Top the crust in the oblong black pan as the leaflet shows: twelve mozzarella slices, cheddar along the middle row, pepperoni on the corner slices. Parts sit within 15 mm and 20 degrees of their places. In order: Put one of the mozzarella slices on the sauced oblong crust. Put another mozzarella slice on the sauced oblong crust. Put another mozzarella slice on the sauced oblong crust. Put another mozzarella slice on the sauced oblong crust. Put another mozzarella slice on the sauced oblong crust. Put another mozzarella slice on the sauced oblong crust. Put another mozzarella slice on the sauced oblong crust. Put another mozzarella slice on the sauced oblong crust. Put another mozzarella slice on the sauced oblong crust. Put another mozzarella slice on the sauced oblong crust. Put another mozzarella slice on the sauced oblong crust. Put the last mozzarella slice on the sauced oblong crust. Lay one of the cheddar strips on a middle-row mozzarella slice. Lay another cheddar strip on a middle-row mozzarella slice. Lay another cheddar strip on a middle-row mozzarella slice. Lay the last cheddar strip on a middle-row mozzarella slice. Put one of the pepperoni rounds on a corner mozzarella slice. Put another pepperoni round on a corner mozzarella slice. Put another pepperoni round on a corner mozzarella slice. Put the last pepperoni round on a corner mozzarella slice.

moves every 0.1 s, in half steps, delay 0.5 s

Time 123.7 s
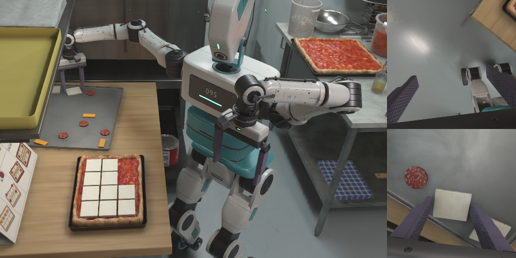C536 R377772688500600500411500454072e452696697 L544701482500600500422500563128e615648504

R500500500500500500497
hold
hold
R500500500500500500497
hold
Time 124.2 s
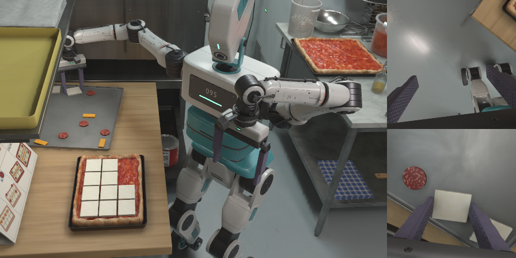C536 R377773688500600500411500454066e452696697 L544701482500600500422500563128e615648504

hold
hold
R500500500500500500497
R500500500500500500496
hold
hold
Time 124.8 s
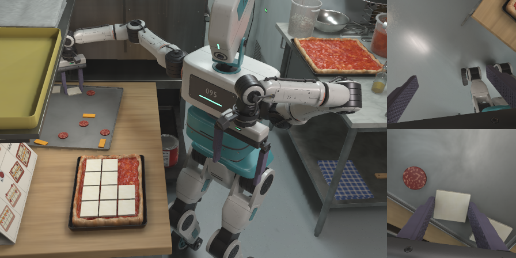C536 R377773688500600500411500454062e452696697 L544701482500600500422500563128e615648504

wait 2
R500486500
R503470497500498500500
R513460479500494500500
R525462456500488500500
R538476429499482502500
R547490413499480502500
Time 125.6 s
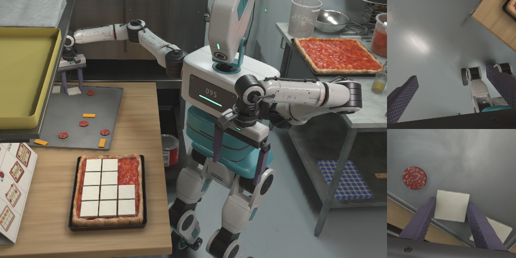C536 R377773688500600500411500454058e452696697 L544701482500600500422500563128e615648504

R552496404499478502500e513504509
R553500403498478499500
R553500403498478499500
R553502403497478500500
R553500403497478500500
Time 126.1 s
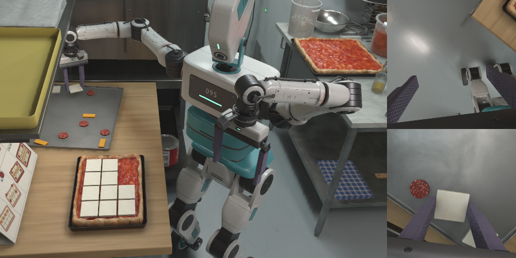C536 R383765679499600500416499446059e456694699 L544701482500600500422500563128e615648504

R552500404497478500500
R552500404497478500500e470508479
R553500403497478500500e464510474
R553500403496478499500e460512470
R552500404497478497500
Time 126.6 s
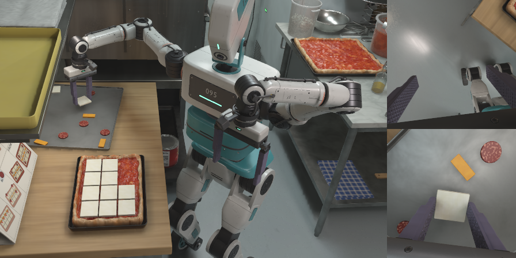C536 R397764653498600499428498430058e457694700 L544701482500600500422500563128e615648505

R552494404498478499500
R553488406497478500500
R552480407497478500500
R550476409497478500500
R550480406497478500500
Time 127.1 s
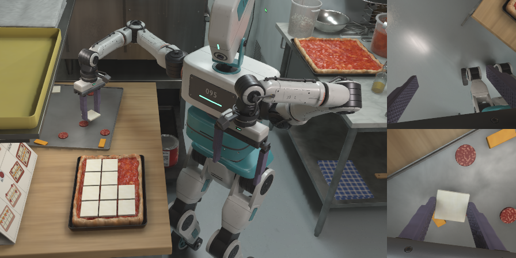C536 R411764626497600497445496417058e449696694 L544701482500600500422500563128e615648505

R552486404497478500500
R552492404497478500500
R552498404497478500500e462504398
R552500404498478499500e469498396
R552500404497480500500
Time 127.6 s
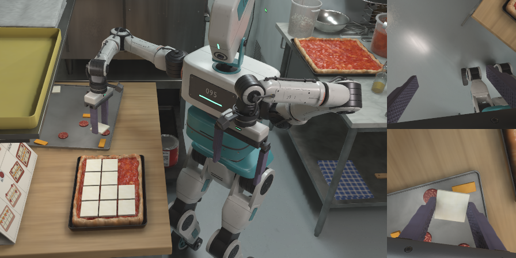C536 R425760600497600495464494407058e434699678 L544701482500600500422500563128e615648505

R554500404496478499500
R553500403496478499500
R552500404497478500500
R550502409497478500500
R541508422497482500500
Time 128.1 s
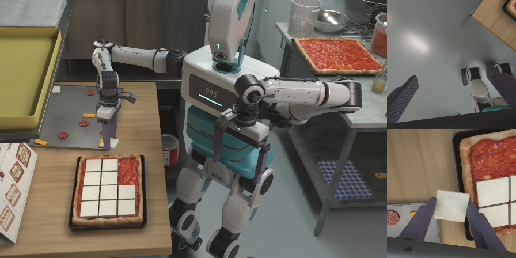C536 R439758574498600493484493402058e422701650 L544701482500600500422500563128e615648504

R533514441497486500500
R520516462496492499500
R509516481497494500500
R504510495
R501504498498500499500
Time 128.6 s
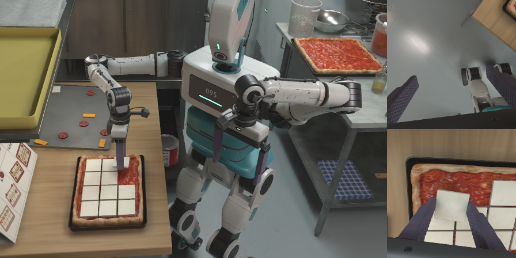C536 R454758547500600492505492400058e421702620 L544701482500600500422500563128e615648505

hold
hold
R500508500
R500516500500500500512
R499514502
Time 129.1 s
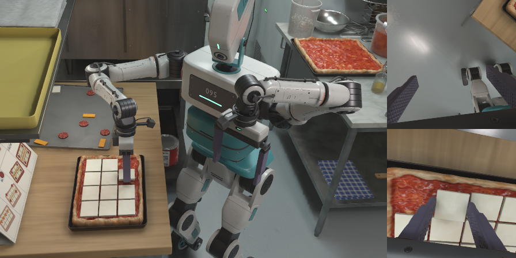C536 R459762538501600491513491401058e424704610 L544701482500600500422500563128e615648505

R499506502
R500502500
hold
hold
hold
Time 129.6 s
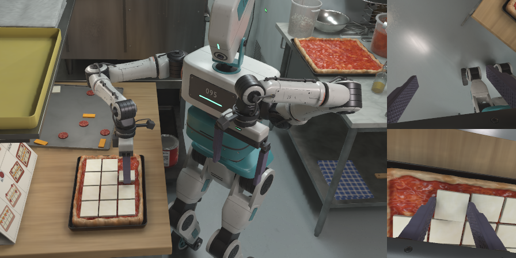C536 R459764538501599490513490401058e424706611 L544701482500600500422500563128e615648504

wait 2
R500486500e501488496
R497470503500502500500e497478503
R488468516500510500500
R477478533501522498460
R465486549501530498460
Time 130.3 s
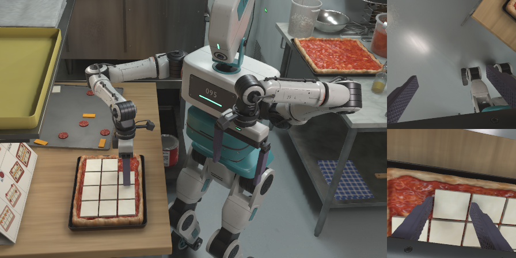C536 R459765538501599490512490401070e424706611 L544701482500600500422500563128e615648504

R459492560501534498460
R455498564501536498462
R455500564501538498500
R455500564503538497500
R455500564503536497500
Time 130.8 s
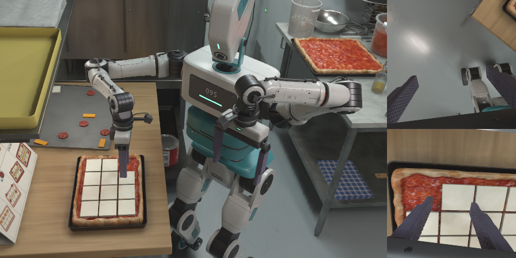C536 R455759543501600490501490400067e422702615 L544701482500600500422500563128e615648504

R455500564501536498500
R455500564501536498500
R455500564501536498500
R456500563501536498500
R456500563501536498500
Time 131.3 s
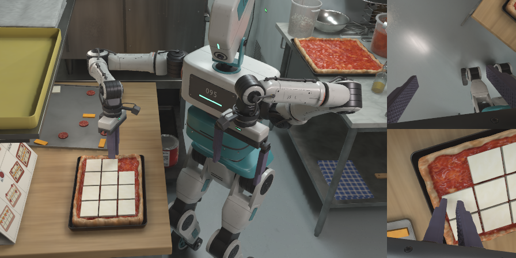C536 R443758561499600491466491406018e420702635 L544701482500600500422500563128e615648504

R455502564501536498500
R455502564500538497500
R453502563500538497500
R453506563501536498500
R456512563501536498500
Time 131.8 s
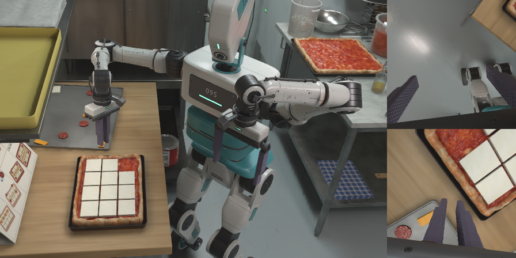C536 R431758578498600491436492423018e423702656 L544701482500600500422500563128e615648504

R456516563500536497500
R456518563498536499500
R456518563500536500500
R456516563500538500500e527496536
R456510563498538499500e528500532
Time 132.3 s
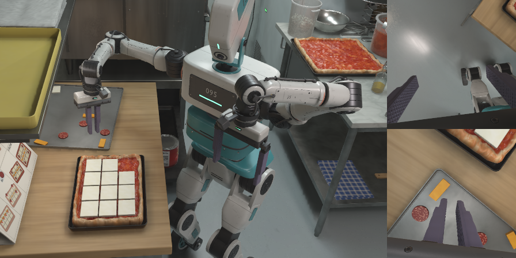C536 R418759596497600492413494451018e431700674 L544701482500600500422500563128e615648504

R455504564498536499500
R455502564498536499500
R455502564500536500500
R453500563500536500500
R455500564498538499500
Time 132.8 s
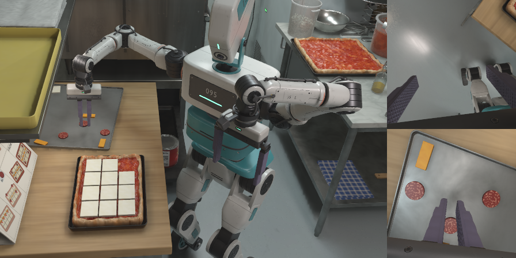C536 R406764613496600492401495484018e440697686 L544702482500600500422500563128e615648504

R455500564498538499500
R455500564499536502500
R455498561499536502500
R455500564500536500500e506504505
R455500564500536500500e503504503
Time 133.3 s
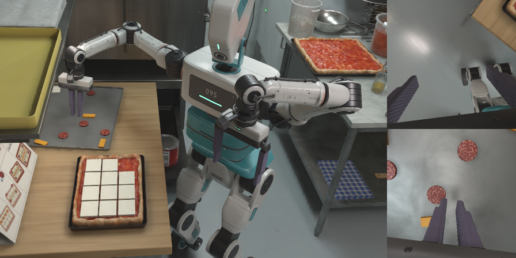C536 R393764631495600492402497519018e446696692 L544701482500600500422500563128e615649505

R453500563499538502500e502504501
R453500563499538502500
R455500561499536502500
R456500563499536502500
R455500564499538502500
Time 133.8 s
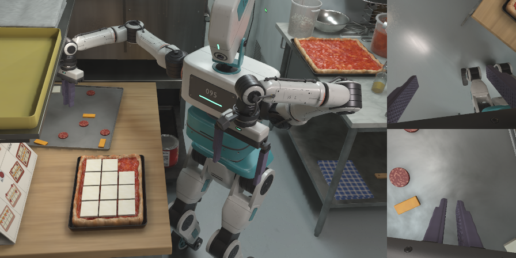C536 R381764649493599493415498552018e449695694 L544701482500600500422500563128e615649505

R455500564499536502500
R455500564500536503500
R455500564500538503500
R456502563499536502500
R462506552500530500500
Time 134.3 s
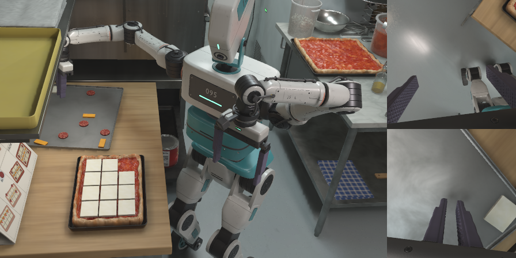C536 R369764666490599493439499579018e447696693 L544701482500600500422500563128e615648504

R470508540502524501500
R479508527502516504500
R487506515500510503500
R495504506
hold
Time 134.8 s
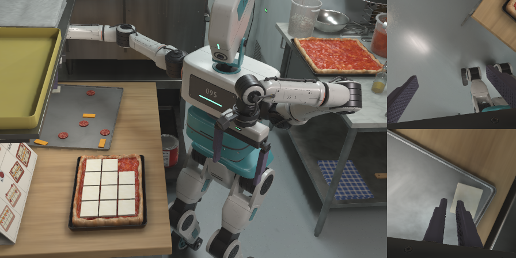C536 R357764684488599495469501595018e441697687 L544701482500600500422500563128e615648505

hold
hold
R500512500
R500522500503500500500
R500522500
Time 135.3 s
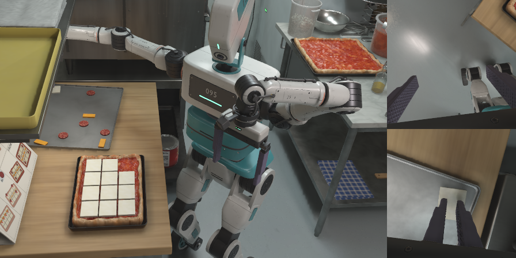C536 R353766689487599496480501598018e436699682 L544701482500600500422500563128e615648505

R500516500
R500508500
R500504500
R500502500
R500502497
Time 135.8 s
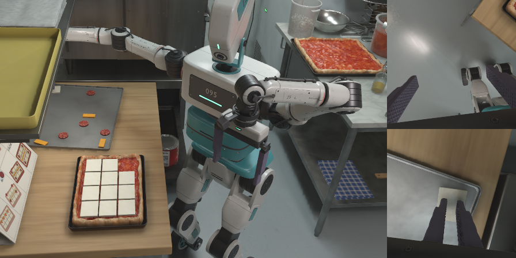C536 R353769689487599498480499598018e436699682 L544701482500600500422500563128e615648505

R500502494
R499502492
R499500489
R499500489
hold
R500500497
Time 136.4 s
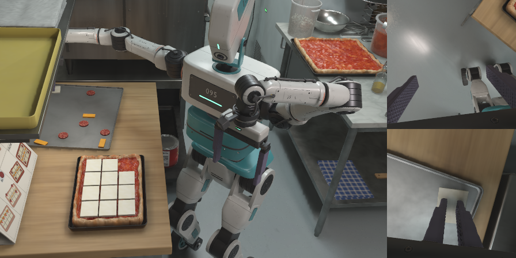C536 R353771689486599498480499598018e436699682 L544701482500600500422500563128e615648505

R500494497
R500486497499500502540
R500482500500500500540
R502484501500500500540
R500490500500500500536
